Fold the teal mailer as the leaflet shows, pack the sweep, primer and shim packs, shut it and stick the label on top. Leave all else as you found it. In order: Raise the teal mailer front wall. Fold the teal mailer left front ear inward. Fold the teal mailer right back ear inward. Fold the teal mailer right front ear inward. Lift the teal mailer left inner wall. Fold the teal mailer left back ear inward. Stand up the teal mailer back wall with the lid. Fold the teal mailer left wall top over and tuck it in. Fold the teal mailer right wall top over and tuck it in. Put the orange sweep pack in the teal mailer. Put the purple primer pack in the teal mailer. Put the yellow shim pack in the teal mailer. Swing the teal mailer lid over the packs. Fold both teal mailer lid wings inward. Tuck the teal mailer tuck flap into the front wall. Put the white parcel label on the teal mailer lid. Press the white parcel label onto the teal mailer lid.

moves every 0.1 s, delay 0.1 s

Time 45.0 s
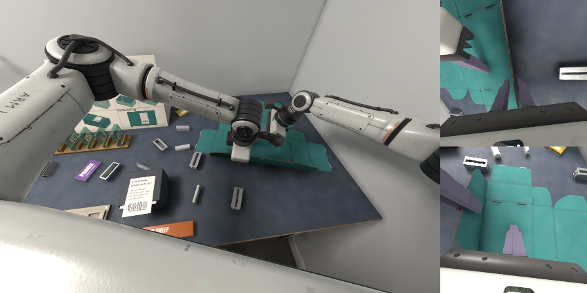C552 R531625351453587514525498597000e597548278 L517612326506596527483528405025e440527315 E512552

L487492497494488497476
L485500500493486495500
L485501500492486495500
L486500499492486496500
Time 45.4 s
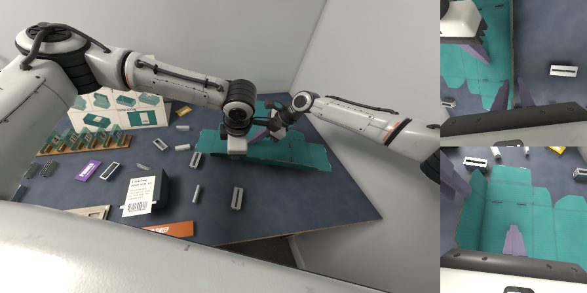C552 R531624351453587514525498597000e597548278 L510608325507598520502520402018e431528314 E512552

L486500499493486496500e479500497
L485500500493486495500
L485500500492486495500
L486500500492486496500
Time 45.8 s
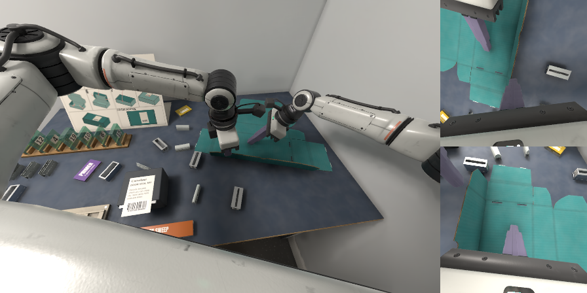C552 R531623351453587514525498597000e597548278 L504606324511599511524508403000e421528313 E512552

L486500499493486496500
L486500500493485496500
L486500500492485495500
L486500500492486495500
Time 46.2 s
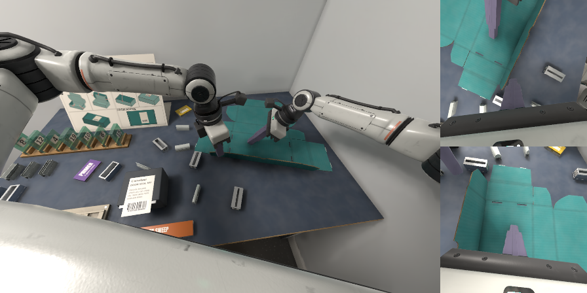C552 R531624351453587514525498597000e597548278 L497606323517599503546495411000e411530310 E512552

L485500500493486496500
L486499500493486496500
L488501500493487496500e482501491
L496514501495492497500
